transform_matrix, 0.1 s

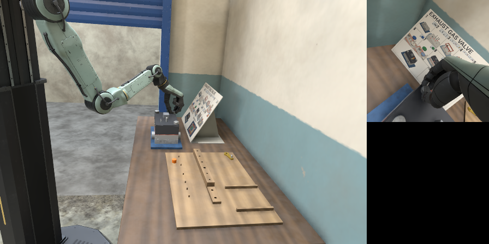R 393 554 938, 3 3 -100, 78 63 4, 14, tips 17 38 148, 31 70 150, 8 72 149, -14 51 67. Base. Camera 748 -782 1343, -20 92 -32, 97 23 7
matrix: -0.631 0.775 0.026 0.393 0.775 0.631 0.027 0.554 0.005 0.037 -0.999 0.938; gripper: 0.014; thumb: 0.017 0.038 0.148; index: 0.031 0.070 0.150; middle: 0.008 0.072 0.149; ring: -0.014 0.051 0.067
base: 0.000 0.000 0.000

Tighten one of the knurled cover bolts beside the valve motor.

matrix: -0.510 0.860 0.029 0.394 0.860 0.509 0.023 0.553 0.004 0.037 -0.999 0.938; gripper: 0.000; thumb: 0.023 0.066 0.137; index: 0.028 0.056 0.144; middle: 0.007 0.058 0.143; ring: -0.014 0.052 0.067
